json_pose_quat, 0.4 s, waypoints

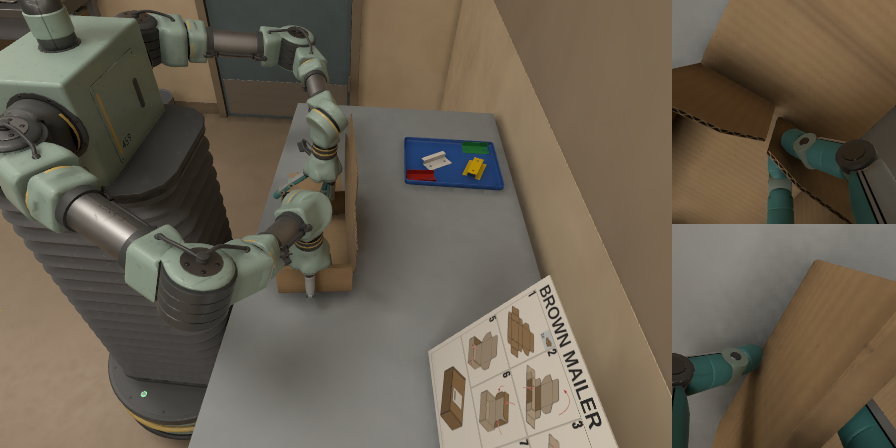R 469 -121 20, -1 7 -100, -13 99 7, 11, tips 0 -25 143, 1 -6 143, -7 -5 141. L 459 117 53, -9 -2 -100, 29 96 -4, 68, tips 0 7 146, 98 -52 128, -4 -6 146. Base. Camera 582 -693 802, -7 70 -72, 99 10 0
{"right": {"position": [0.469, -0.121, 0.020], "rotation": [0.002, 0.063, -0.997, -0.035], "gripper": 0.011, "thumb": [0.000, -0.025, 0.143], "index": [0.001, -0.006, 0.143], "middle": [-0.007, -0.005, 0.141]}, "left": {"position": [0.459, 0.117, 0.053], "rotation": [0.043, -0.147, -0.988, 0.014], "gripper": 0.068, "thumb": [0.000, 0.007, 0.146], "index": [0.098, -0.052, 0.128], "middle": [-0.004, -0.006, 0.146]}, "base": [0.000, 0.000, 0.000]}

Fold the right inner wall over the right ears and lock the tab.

{"right": {"position": [0.469, -0.119, 0.021], "rotation": [0.001, 0.062, -0.998, -0.028], "thumb": [0.000, -0.026, 0.143], "index": [0.002, -0.006, 0.145], "middle": [-0.007, -0.005, 0.142]}, "left": {"position": [0.460, 0.117, 0.049], "rotation": [0.036, -0.148, -0.988, 0.013], "gripper": 0.054, "thumb": [0.000, -0.006, 0.138], "index": [0.095, -0.050, 0.130], "middle": [0.004, 0.003, 0.140]}, "base": [0.000, -0.001, 0.001]}
